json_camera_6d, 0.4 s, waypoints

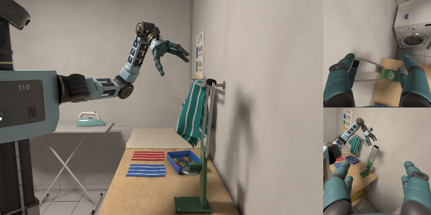R -381 -174 544, 79 5 61, 61 -23 -76, 112, tips 19 -66 131, 19 66 131, -19 66 131, -19 -66 131. L 46 -175 955, 51 72 -46, -85 49 -18, 100, tips 19 60 133, 19 -57 134, -19 -57 134, -19 57 134. Camera 1473, 0 -99 -16
{"right": {"position": [-0.381, -0.174, 0.544], "rotation": [-0.102, -0.972, 0.210, 0.606, -0.228, -0.762], "gripper": 0.112, "thumb": [0.019, -0.066, 0.131], "index": [0.019, 0.066, 0.131], "middle": [-0.019, 0.066, 0.131], "ring": [-0.019, -0.066, 0.131]}, "left": {"position": [0.046, -0.175, 0.955], "rotation": [-0.099, -0.483, -0.870, -0.853, 0.492, -0.176], "gripper": 0.100, "thumb": [0.019, 0.060, 0.133], "index": [0.019, -0.057, 0.134], "middle": [-0.019, -0.057, 0.134], "ring": [-0.019, 0.057, 0.134]}}

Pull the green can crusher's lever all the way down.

{"right": {"position": [-0.381, -0.174, 0.544], "rotation": [-0.104, -0.972, 0.211, 0.606, -0.230, -0.761], "gripper": 0.112, "thumb": [0.019, -0.066, 0.131], "index": [0.019, 0.066, 0.131], "middle": [-0.019, 0.066, 0.131], "ring": [-0.019, -0.066, 0.131]}, "left": {"position": [0.113, -0.163, 0.970], "rotation": [-0.036, -0.151, -0.988, -0.853, 0.520, -0.049], "gripper": 0.099, "thumb": [0.019, 0.057, 0.131], "index": [0.019, -0.057, 0.132], "middle": [-0.019, -0.057, 0.132], "ring": [-0.019, 0.057, 0.132]}}
